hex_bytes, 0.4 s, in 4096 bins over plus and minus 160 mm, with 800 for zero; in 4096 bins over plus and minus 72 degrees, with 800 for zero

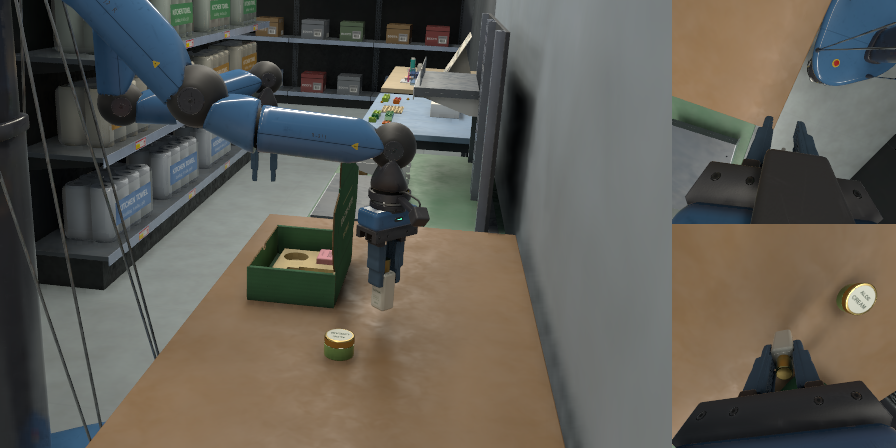R 102 481 1201, 0 100 0, -78 0 -63, 27. L -148 454 1731, 0 100 -2, -100 0 -6, 31. Base. Camera 573, 1 31 95, 100 -4 0

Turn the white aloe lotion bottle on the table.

8068048177FB7FC725C30800800800800800800AB0800800800
